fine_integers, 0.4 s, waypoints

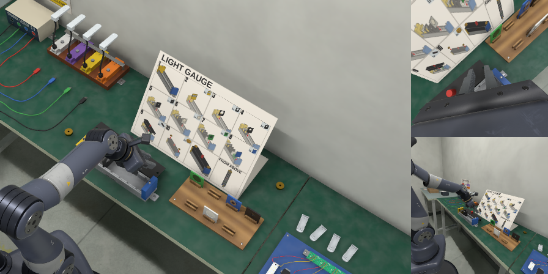R 439 121 111, 61 -6 -79, -10 -99 0, 24. Base. Camera -32 -671 1536, 38 45 -81, 84 -54 9
43865,12099,11063,29338,-1458,10117,2357,0,0,0

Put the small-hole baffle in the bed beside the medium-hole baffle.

52243,1429,10681,26684,-7718,9767,2357,0,21,-1
